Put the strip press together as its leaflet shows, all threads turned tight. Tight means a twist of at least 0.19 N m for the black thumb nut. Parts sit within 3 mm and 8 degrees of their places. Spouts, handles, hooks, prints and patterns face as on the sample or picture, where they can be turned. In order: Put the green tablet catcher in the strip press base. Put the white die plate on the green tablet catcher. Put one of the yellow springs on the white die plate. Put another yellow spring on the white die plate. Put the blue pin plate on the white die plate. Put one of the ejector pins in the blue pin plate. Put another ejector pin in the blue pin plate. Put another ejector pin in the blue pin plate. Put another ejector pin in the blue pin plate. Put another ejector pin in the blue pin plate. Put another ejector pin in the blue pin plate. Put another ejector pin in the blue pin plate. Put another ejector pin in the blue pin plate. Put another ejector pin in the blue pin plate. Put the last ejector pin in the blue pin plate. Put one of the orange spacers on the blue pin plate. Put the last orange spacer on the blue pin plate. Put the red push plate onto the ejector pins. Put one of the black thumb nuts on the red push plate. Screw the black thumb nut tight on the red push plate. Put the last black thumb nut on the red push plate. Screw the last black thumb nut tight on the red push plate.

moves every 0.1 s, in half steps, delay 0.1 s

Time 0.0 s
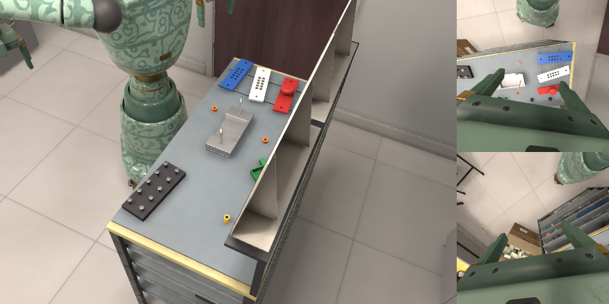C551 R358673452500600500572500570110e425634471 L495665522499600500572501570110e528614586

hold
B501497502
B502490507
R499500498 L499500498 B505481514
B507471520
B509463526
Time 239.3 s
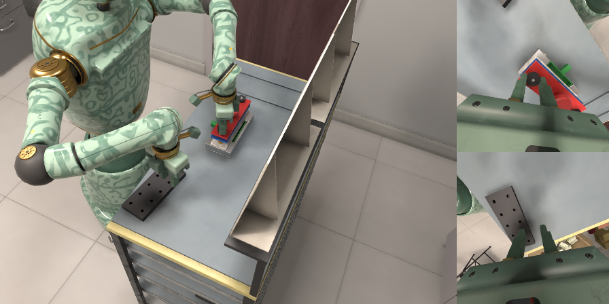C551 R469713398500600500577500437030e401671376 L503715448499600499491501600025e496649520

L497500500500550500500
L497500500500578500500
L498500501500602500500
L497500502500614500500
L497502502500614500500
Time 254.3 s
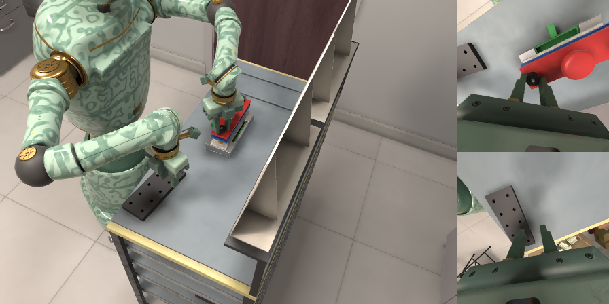C551 R469713398500600500577500437030e401671376 L502715448498600498597502524026e501662521

L500504503499620498500
L501506504499620498500
L501506504500618500500
L501506504500620500500
L501506504499620498500
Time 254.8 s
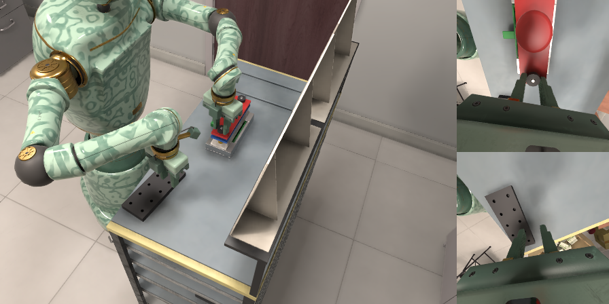C551 R469713398500600500577500437030e401671376 L502715448498600498565500424026e502672520

L500506503499618498500
L501506502500620500500
L501506502500616500500
L501508502500596500500
L500508500500574500500
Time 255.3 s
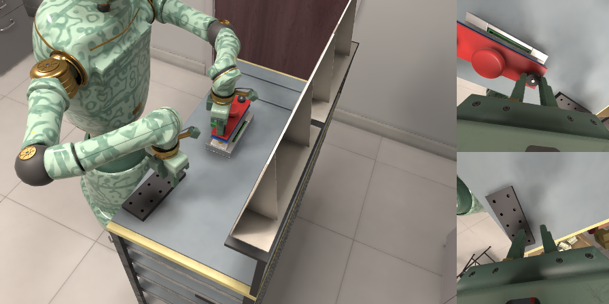C551 R469713398500600500577500437030e401671376 L502715448499600499465498406026e500679518

L500508500500564500500
L500508500498564501500
L500508500498566501500e497510502
L500508500498566501500
L499508498500564500500e497508502
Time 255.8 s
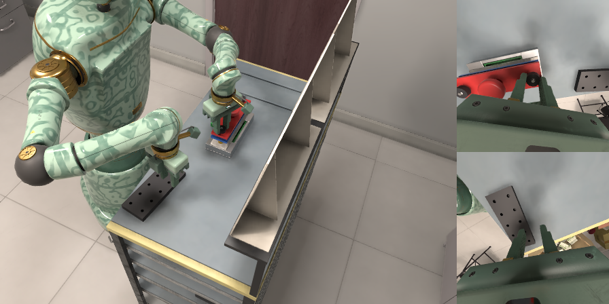C551 R469713398500600500577500437030e401671376 L502715448499600499417498444026e499682518

L499506498500566500500e498508501
L499506498498566501500e501506502
L497506500498566501500e501506502
L497506500498566501500e501504502
L497506500498566501500e500504500
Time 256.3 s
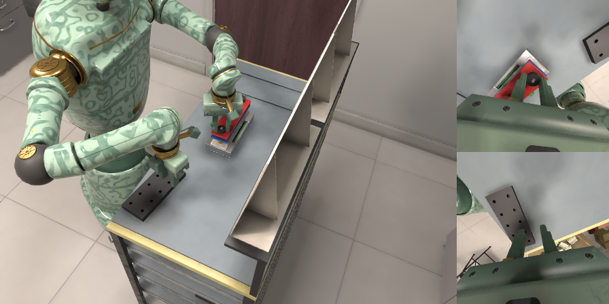C551 R469713398500600500577500437030e401671376 L503715448499600499400499501026e499682518

L496506498498566501500
L496506498498566501500
L496506498500566500500
L494506499501562502500
L494506499500540503500
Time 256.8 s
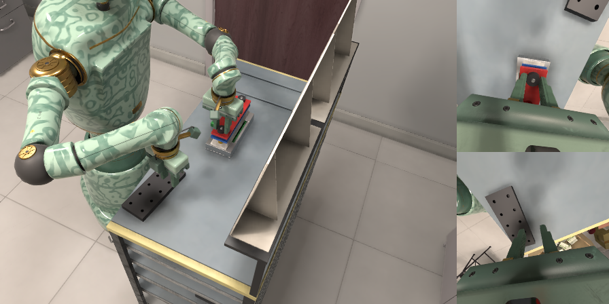C551 R469713398500600500577500437030e401671376 L503715448500600499418500557026e498685516

L494506499498516501504
L496506501
hold
hold
hold
L496506501501516502500
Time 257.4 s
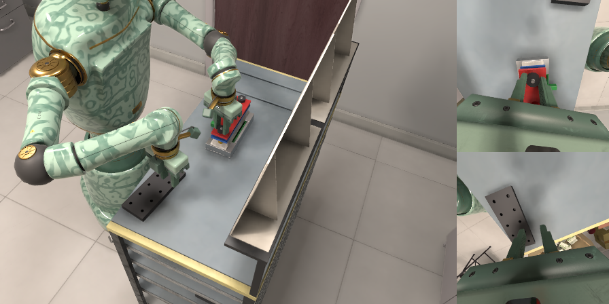C551 R469713398500600500577500437030e401671376 L503715448499600498425501566025e498685516

L496506501501530502500
L496506501501524502500
hold
hold
L500500500500500500500
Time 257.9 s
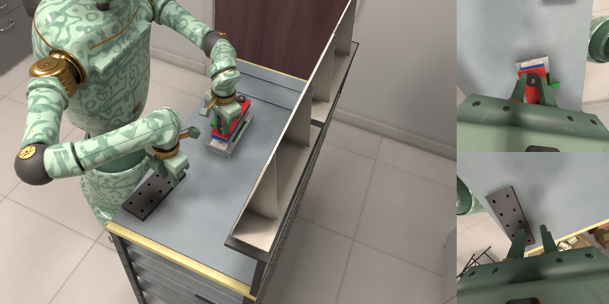C551 R469713398500600500577500437030e401671376 L503715448499600499434501575025e497686516

hold
hold
L498500501500500500504
L500500500
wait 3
L500500500500500500514
hold
hold
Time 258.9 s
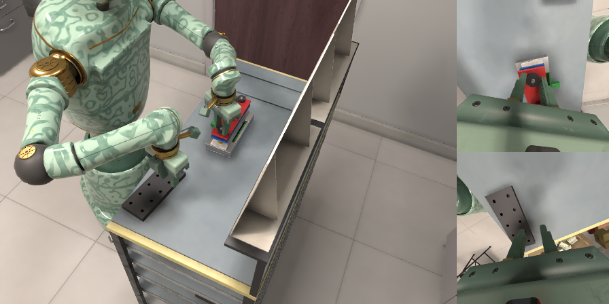C551 R469713398500600500577500437030e401671376 L503715448499600499434501575039e497686516

L498498501
hold
hold
L498498501
L497488502498502501500
L499474508498500501500
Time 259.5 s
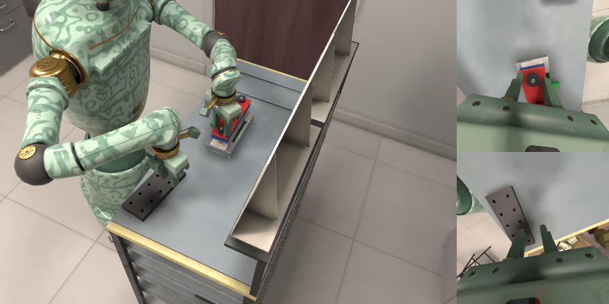C551 R469713398500600500577500437030e401671376 L503715448499600499435501576039e498685516

L508458529500494500500
L520450555500490500500
L527458579500488500500
L532470595501486502500
L534482601501484502500
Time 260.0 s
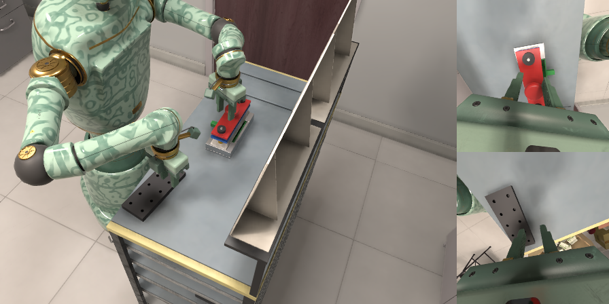C551 R469713398500600500577500437030e401671376 L507705462500600498429501571039e508677532

L535492606501484502500
L535500606501484502500
L535506606501484502500
L535510606501486502500
L535512606501484502500e504518601
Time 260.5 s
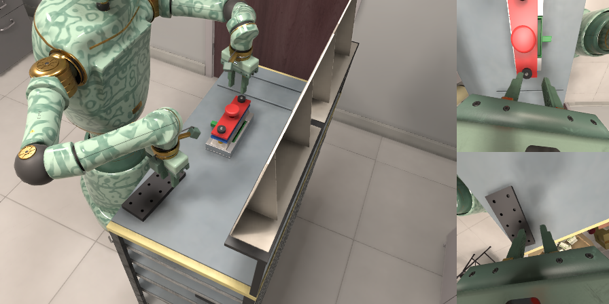C551 R469713398500600500577500437030e401671376 L516704489499600498420501560039e514677560

L535514606501484502500
L536516605501484502500
L535518603500486500500
L533518604502486499500
L533518604503486500500
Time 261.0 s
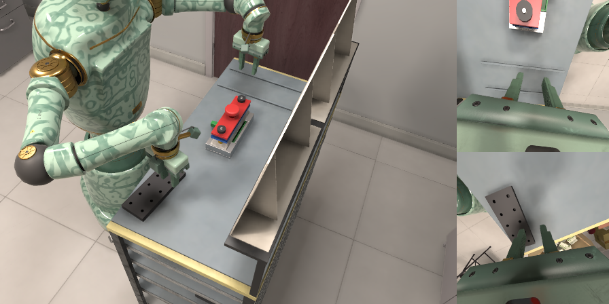C551 R469713398500600500577500437030e401671376 L526708517499600497412501548039e511682586

L533516600501486502500
L529512588501486502500
L522508571500488500500
L515504548502492499500
L508502531502496499500
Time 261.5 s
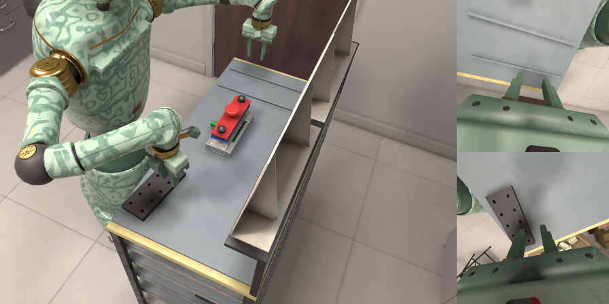C551 R469713398500600500577500437030e401671376 L533712540499600497407500537039e504684602

L503500515
L501500504
hold
hold
hold
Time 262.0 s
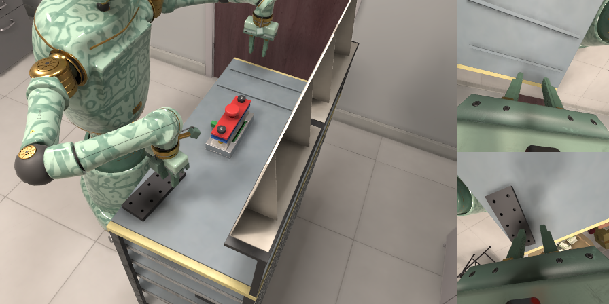C551 R469713398500600500577500437030e401671376 L534712543499600498407500536039e503684603

hold
hold
hold
hold
hold
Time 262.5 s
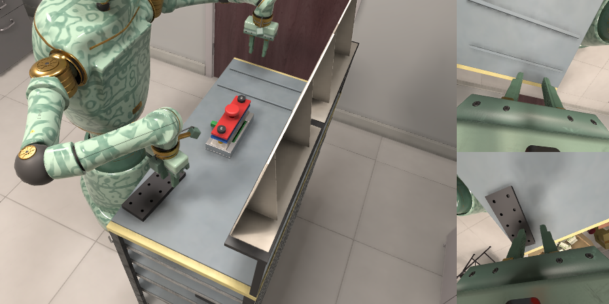C551 R469713398500600500577500437030e401671376 L534712543499600498407500536039e503684603

done
